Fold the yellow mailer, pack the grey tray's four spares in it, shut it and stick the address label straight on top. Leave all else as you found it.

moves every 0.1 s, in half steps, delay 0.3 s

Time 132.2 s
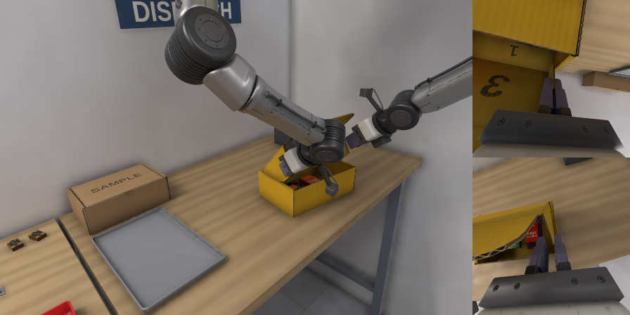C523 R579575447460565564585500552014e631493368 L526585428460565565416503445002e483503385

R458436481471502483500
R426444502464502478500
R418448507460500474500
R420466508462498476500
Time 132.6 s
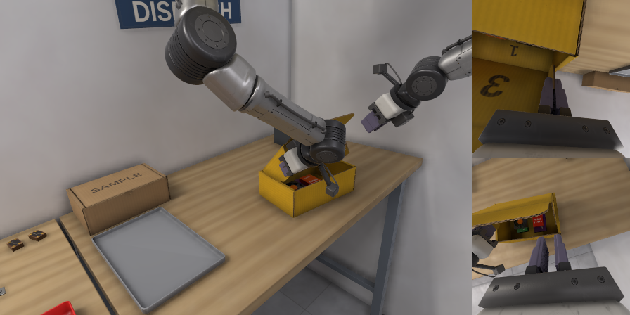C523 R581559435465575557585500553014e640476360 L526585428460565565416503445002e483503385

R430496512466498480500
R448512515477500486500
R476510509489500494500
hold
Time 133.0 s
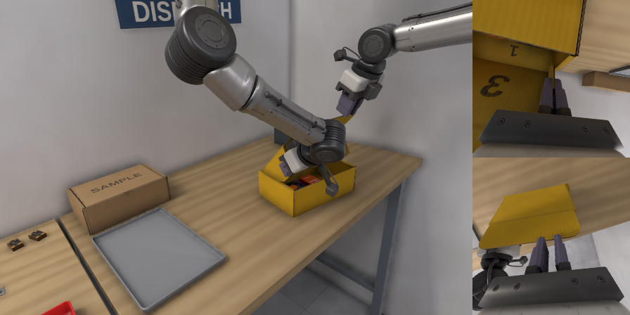C523 R565550437480592534585499553014e631487363 L526585428460565565416503445002e483503385

hold
hold
L500502500499500499512
R500500500
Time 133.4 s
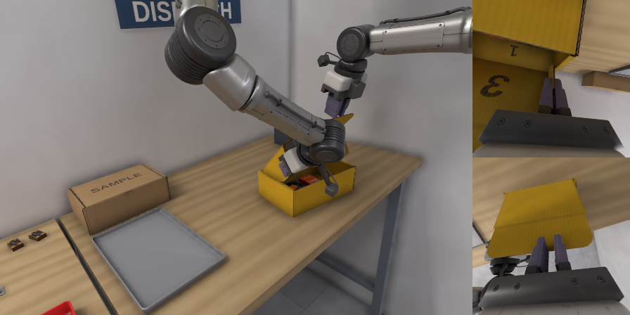C523 R560552439484595527585500553014e620494365 L526585428460565565416503445002e483503385

hold
hold
hold
hold
L504484483496506501500
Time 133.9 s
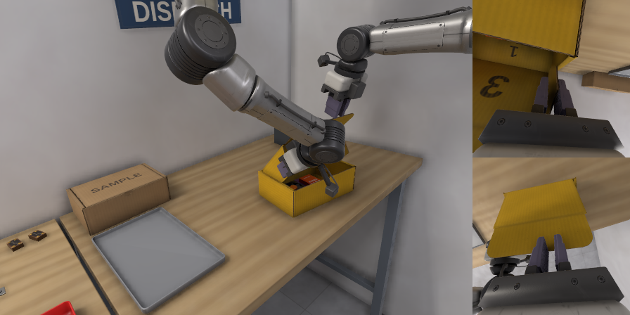C523 R560552439484595527585500553014e621494365 L526585428460565565416503445014e483503385

L512458454487514506500
L499446436476522509500
L469454445466528510500
L446466465461534508500
L450476483462538505500
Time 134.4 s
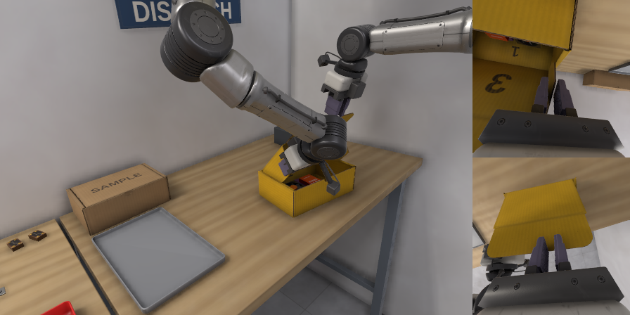C523 R560552439484595527585500553014e621494365 L527581424462567564414499449014e481500382

R500502497 L457482504463538504500
R505504493500502500500 L464486522463538504500e431492514
R506504492 L469488537464540503500
L474490543465542500500
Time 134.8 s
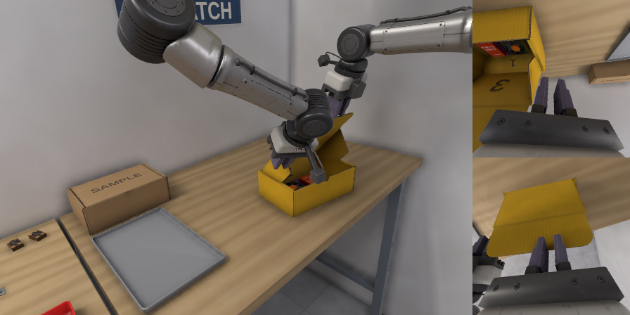C523 R560552438484595527585500553014e621494365 L519573415472581551405484473014e466491374

R501502499 L475492547465544500500
L478494553467546500500
L485502557470548500500
L494512559470548500500
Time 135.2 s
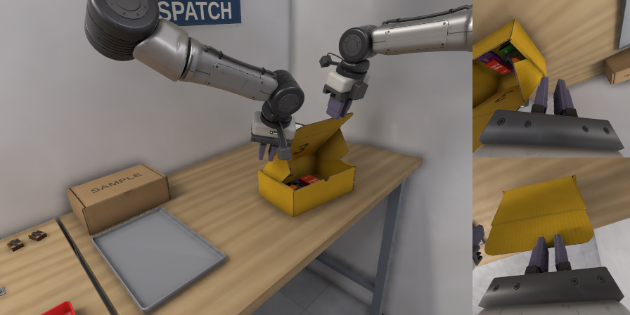C523 R561552437484595527585500552014e621493364 L512570422483592535402480507014e452491379

L507524567473548497500e480556594
L518534579479550498500
L523542587483550496500
L527546589485546495500
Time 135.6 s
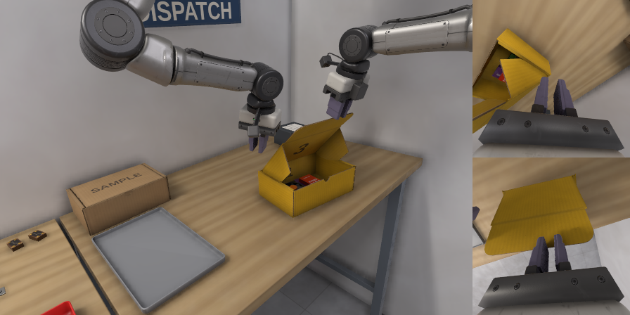C523 R561552437484595527585500552014e621493364 L509571433492598517411485544014e443498392

L536546584489540497500
L550548576490534498500
L566550567493524498500
L573550563497512500500
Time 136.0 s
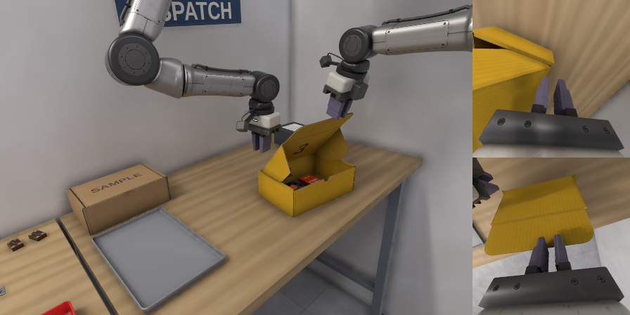C523 R561552437484595527585500552014e621493364 L513579451499600505432495573014e444510414

L567558547500504500500
L552574528500502500500
L534566510
L515534502
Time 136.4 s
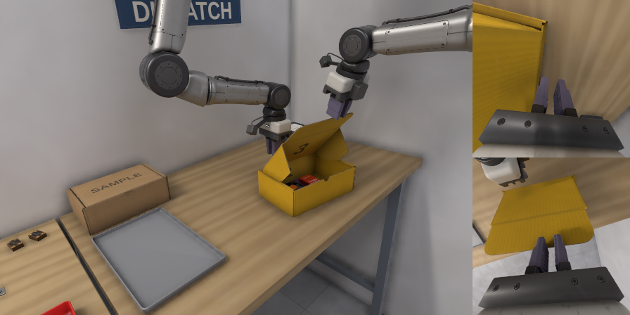C523 R561552437484595527585500552014e621493364 L526590466500600500447500585014e457519430

hold
hold
hold
hold
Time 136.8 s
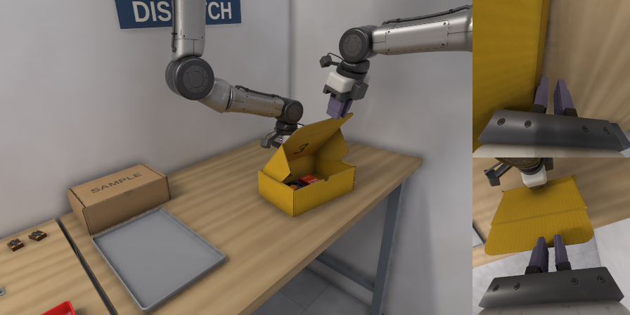C523 R561552437484595527585500552014e621493364 L534602470500600500447500585014e469522436

hold
L499500499
hold
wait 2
R502506496511500506500 L502498496500500500486
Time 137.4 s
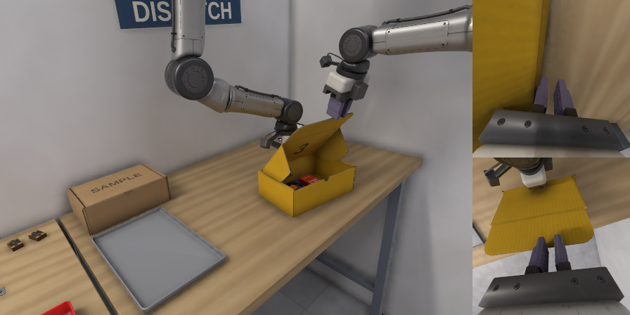C523 R561552437484595527585500552014e621493364 L534602470500600500447500585014e468522435

R506512492521500514500 L505494490
R509518486526498517500 L508492485
R509520489529500517500 L508488485
R508526490530500518500 L509488486
R506532492529500517500
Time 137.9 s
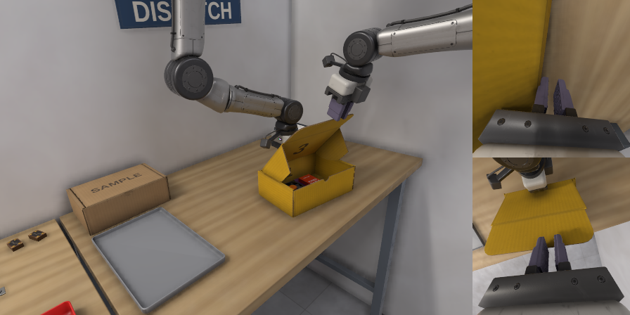C523 R561553436480592533585500552014e625490363 L534601469499600500447499585013e468522435

R505540493525500515500 L501494499
R502550496521500514500
R497556503517500509500 L502500496
R495560510511500506500
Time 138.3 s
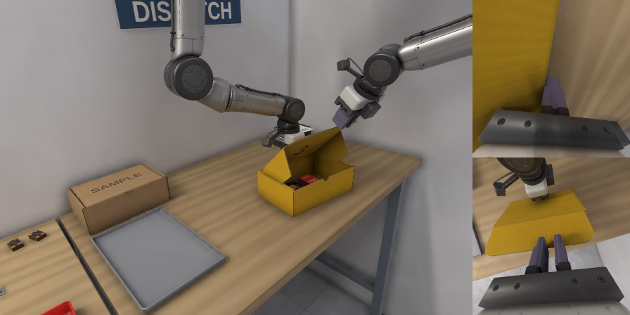C523 R564557433469580551585500553014e630483359 L535600468499600500447499585000e468521433

R492564515
R491564519 L502504496
R489560521499500499500 L502510496
R489554518493500495500 L502516496
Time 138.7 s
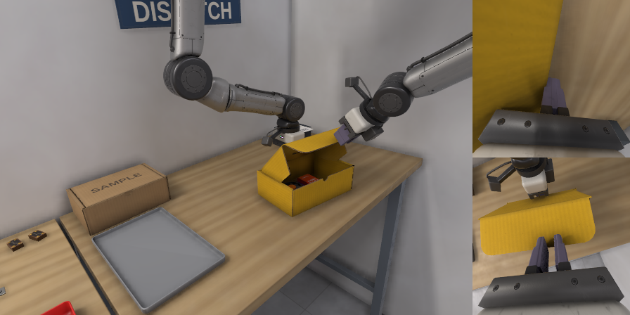C523 R564568432463571559585500553014e622484357 L535599468500600500447499585000e468522433

R492546515488500492500 L500520497
R494538511482500489500 L500522497
R500538503478500485500e521536543 L502528496500500500500
R504540496477500483500e518532543 L503530494
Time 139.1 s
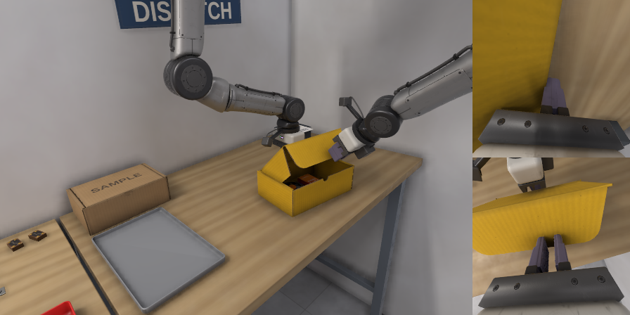C523 R562580436463572558585500553014e617492362 L535599468500600500447500585000e468521433

R505530493475500485500e514526536 L500522497
R503518494478500488500e509518527 L500520497
R505514493486500491500e505512517 L499520499
R505512493493500495500 L499520499
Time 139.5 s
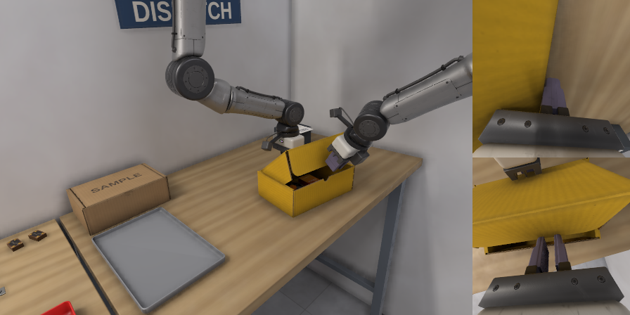C523 R562589436471583547585500553014e621499370 L535603468501600500447501585000e469522434

R503508494 L499520499
L499520499
R500498500 L497520500
R500494500 L497520500
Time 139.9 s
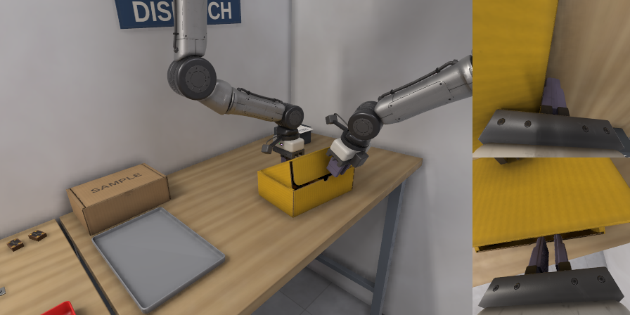C523 R563592435477589538585500553014e622501374 L535606468501600499447501585000e470522435

R501488499 L497520500
R503480497 L496518498
R506470492 L496516498
R506464489 L496514498
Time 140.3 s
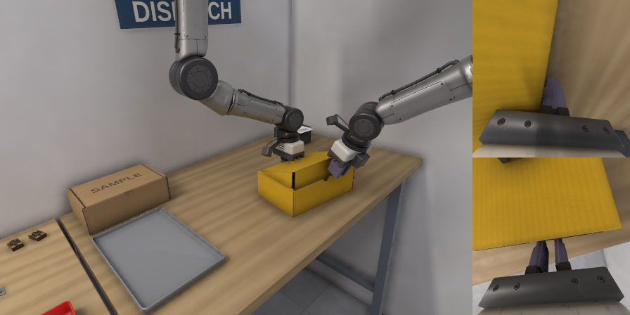C523 R563592434477590537585500553014e623501374 L535608468501600499447501585000e471522436

R506474489
hold
hold
hold
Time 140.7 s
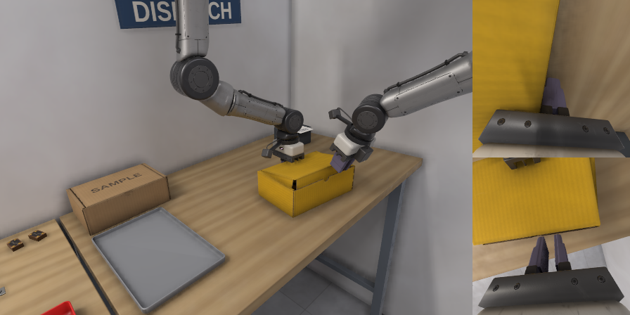C523 R564587432477590538585500553014e625498371 L535609468501600499447501585000e472522436

R486504521488500492500
R472506544475500485500
R463506561473500482500
R467510549474500483500
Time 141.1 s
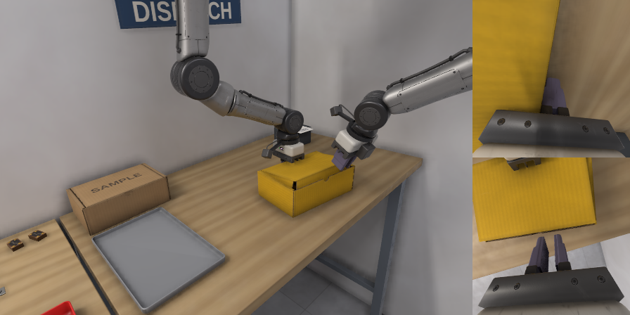C523 R565585432477590537585500553014e626497370 L535609468501600499447501585000e472522436

R479530530483500491500
R494548511
R501542499
R500524500
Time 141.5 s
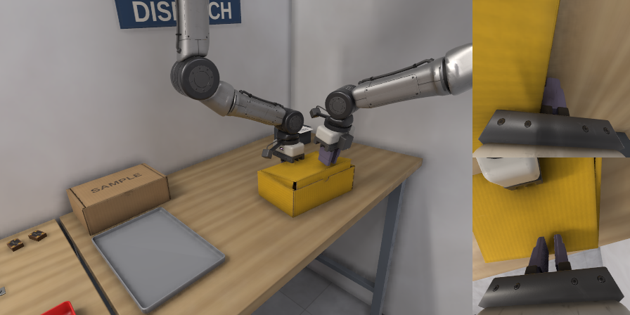C523 R558588443488597520585500553014e618507381 L535609468501600499447501585000e472522436

R500510500
hold
hold
R501462507503496497516 L499454501
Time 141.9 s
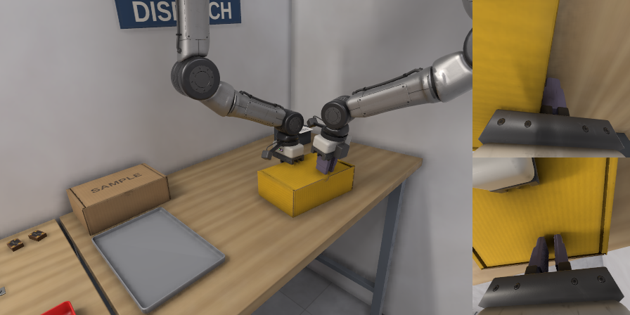C523 R557594443489598518585500553014e615510385 L535610468500600500447500585000e472522436

R502424520510490496500 L499410501500502500500
R506428546519480494500 L497404500500510500500
R515456573526470490500 L496424498500522500500
R520476590532466487500 L489446494500536500500e461494519
R518486589533464486500 L481468488500544500500
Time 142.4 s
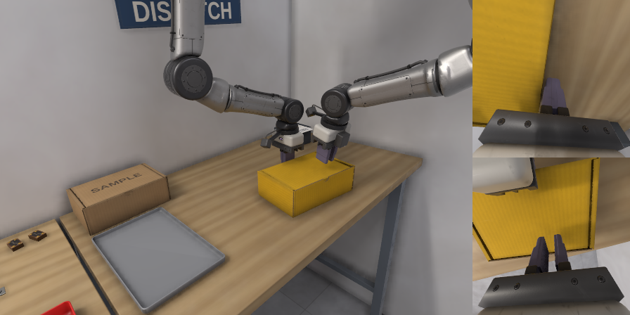C523 R558585446490597522582496557019e617509383 L535598468500600500448500586000e468522434

R517492584532464487500 L478484482499546501500
R517492584533462489500 L478494479500548500500
R520492584535462487500 L480498481500548500500
R517490582533464486500 L480498483500546500500
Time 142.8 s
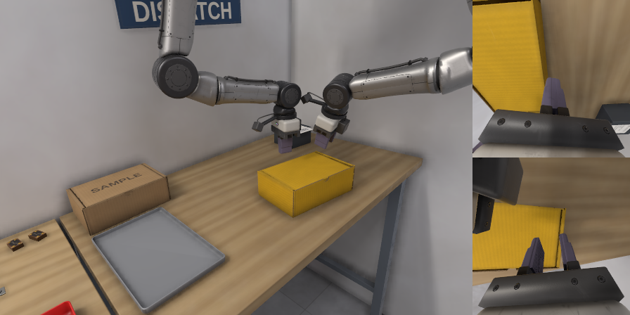C523 R561580464491591541564474572030e623512392 L532588466500600500473500596000e460520436

R516492583532464487500 L481498485500546500500
R516496583532464487500e537502564 L482498484500546500500
R517500582533464489500 L482498484500546500500
R515500581533464489500 L482498484500546500500
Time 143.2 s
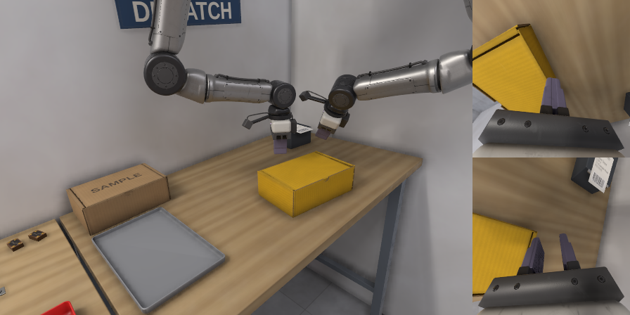C523 R565578482485580558540451577030e630514403 L528587462500600500507500600000e452518441

R513502580532464487500 L482500484499546501500
R515504581533462486500 L482500484499546501500
R516504580533462486500 L484498485500546500500
R516504580532464487500 L484498485499544499500
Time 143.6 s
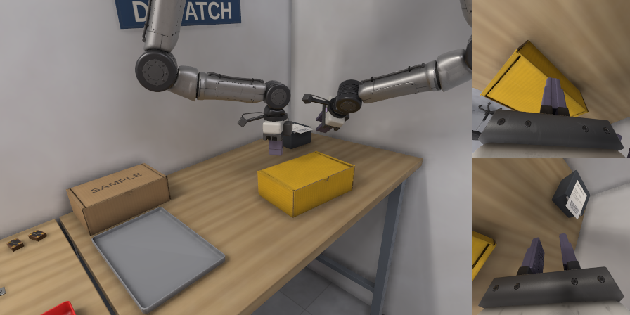C523 R569578499474566571514430570030e637514416 L524587459500600500540500592000e447516446

R513504580532466490500 L489500491500528500500
R510506583530466489500 L494500497500510500500
R493522582523474490500
R476534578516482494500
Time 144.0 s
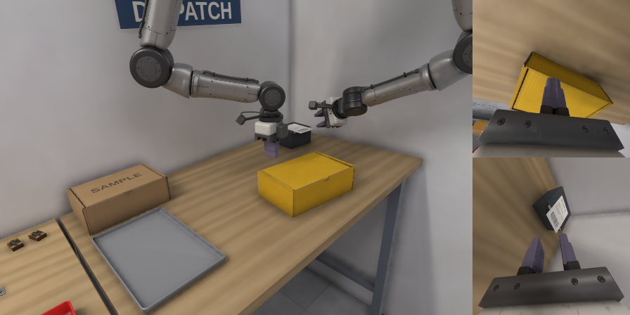C523 R572579516460551576490415552030e638514427 L520586456500600500567500574000e443514451

R474528545
R491510517501498499500
hold
R501500499500500500500
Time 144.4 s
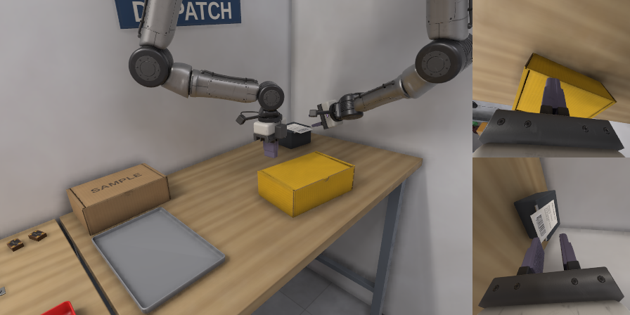C523 R569584533449542575477409535030e623520434 L520586456500600500569500573000e443514452

hold
hold
hold
hold
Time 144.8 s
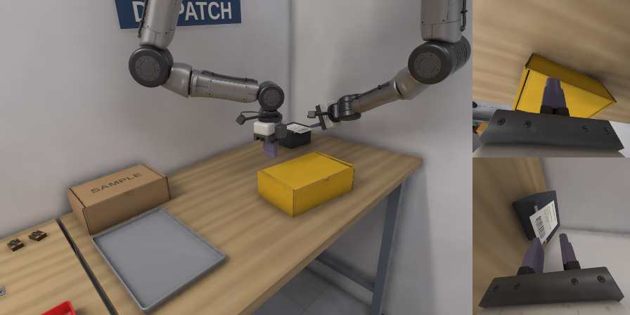C523 R569584534449542575476409535030e620520436 L520586456500600500569500573000e443514451

R498526510 L500500500500500500522
R495552521
R480554532500502500500
R474542537
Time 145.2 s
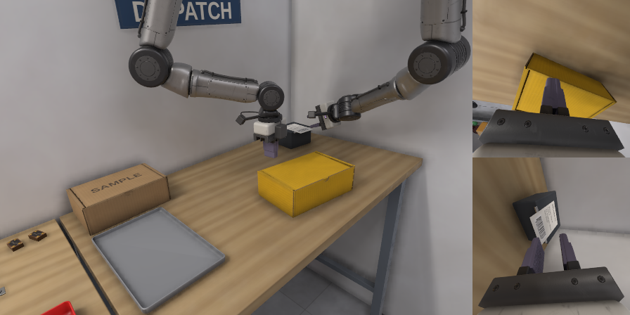C523 R569585534449542575476409535030e620520436 L520586455500600500569500573000e443514451

R479526533
R486514521500500500500
R495506507
hold
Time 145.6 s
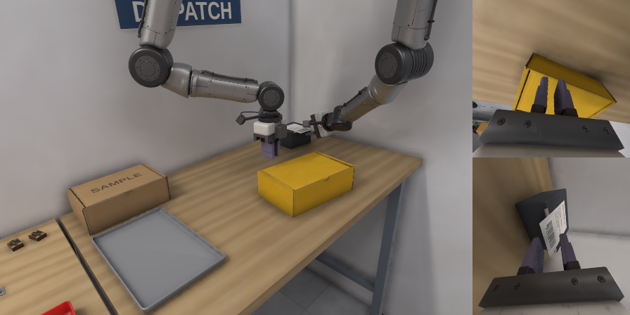C523 R566595540450542576477409535030e603522444 L520586455500600500569500573019e443514451

R500500500
hold
R501500501500500500470
R500500500
R500500500
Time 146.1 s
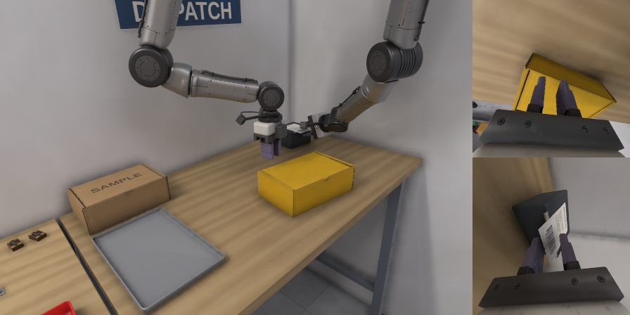C523 R564596542450542576477409535030e599521448 L520586455500600500569500573022e443514451

hold
hold
hold
hold
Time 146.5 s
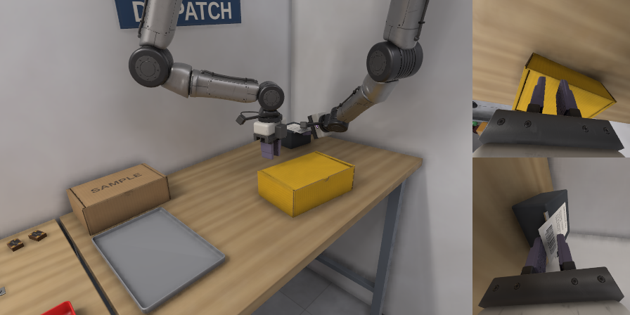C523 R564596542450542576477409535018e599521448 L520586455500600500569500573022e443514451

hold
hold
R503510494
R506506492
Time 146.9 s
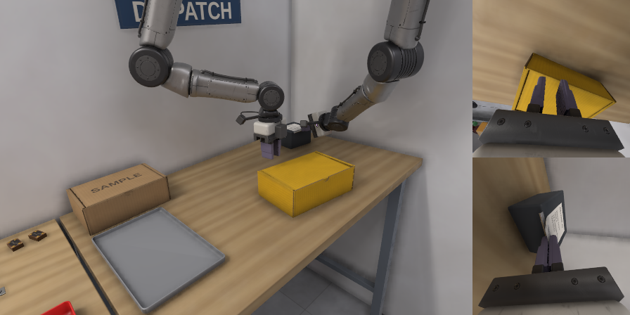C523 R564594543449540576478408533000e600521448 L520586456500600500569500573022e443514451

R511498485
R517486477
R521466470
R520450471
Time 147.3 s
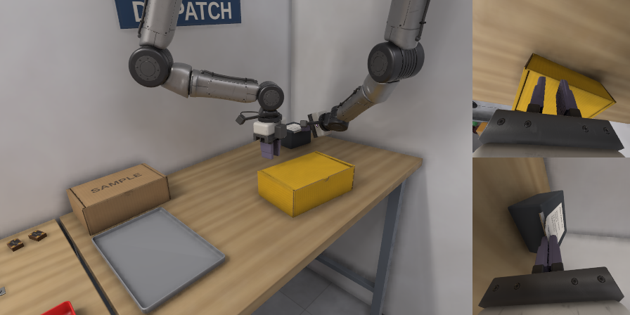C523 R564594543449540576478408534000e600521447 L520586456500600500569500573022e443514451

R521436470
R521434467
R515456478
R505482493
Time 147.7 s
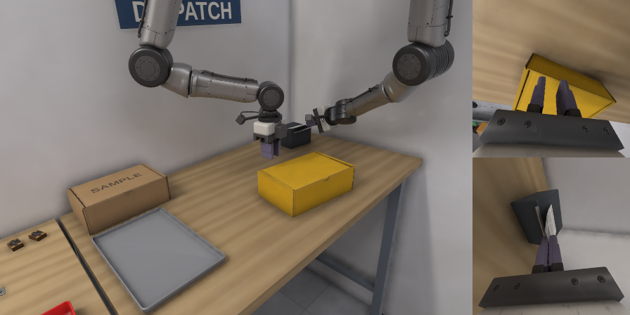C523 R569586536450542576477409535000e612522439 L520586456500600500569500573022e443514452

R496496501
hold
hold
hold
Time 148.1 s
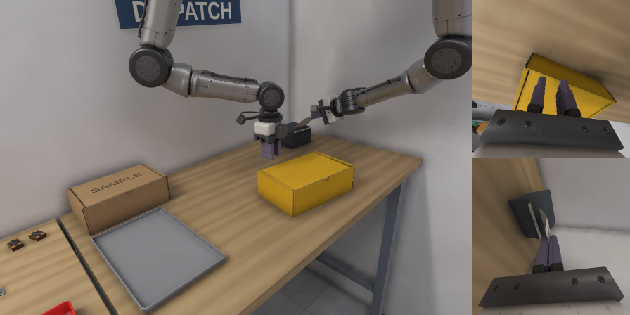C523 R571579532450542576477409535000e629518436 L520586455500600500569500573022e443514452

hold
R501502501
hold
hold
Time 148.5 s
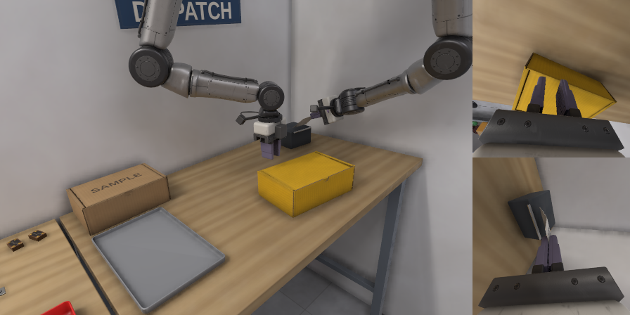C523 R571579532450542576477409535000e629518436 L520586455500600500569500573022e443514451

hold
R496488457
R494478413
R494476386
R492474391500502500500
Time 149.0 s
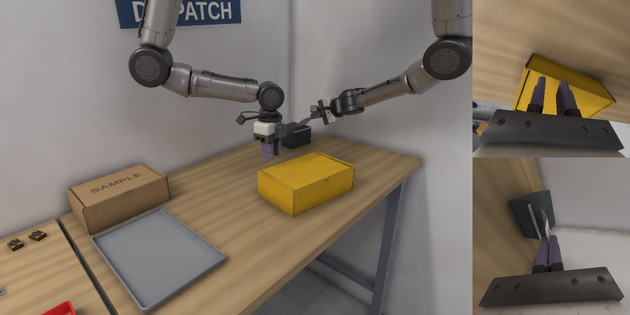C523 R571579533450542576477409535000e628518436 L520586455500600500569500573022e443514451

R485478395
R480484391
R471492394
R465498396
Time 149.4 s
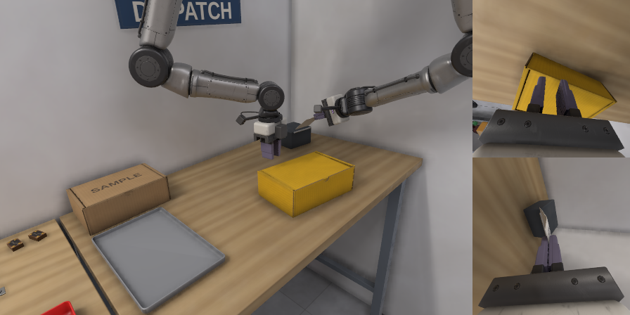C523 R570574513450542576477409535000e636515421 L520586456500600500569500573022e443514452

R462502399
R464504395e358468359
R464504395500502500500e349454373
R464504395e366444397
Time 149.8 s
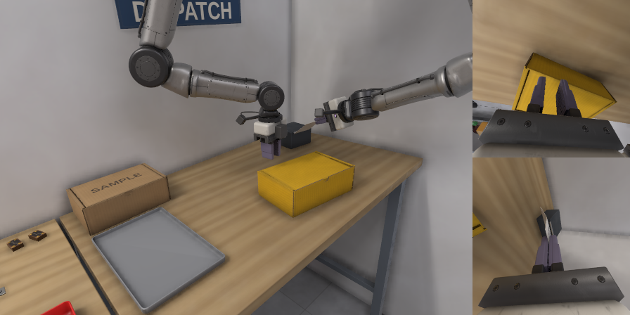C523 R564572490451542576477409535000e629512397 L520586456500600500569500573022e443514451

R465502399
R464504398
R464504398
R466502404500502500500
